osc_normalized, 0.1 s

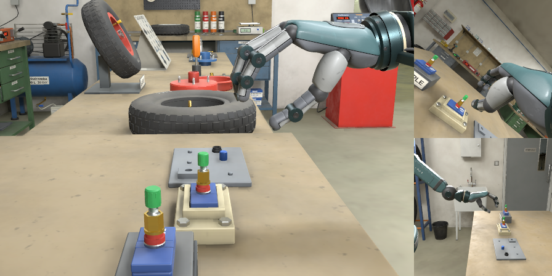R 556 -130 138, 62 -18 -76, 73 -22 65, 35, tips 15 22 124, 24 72 125, 6 72 125. Camera 787 335 240, -32 -91 -26, -94 34 -1

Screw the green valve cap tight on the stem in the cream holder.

done
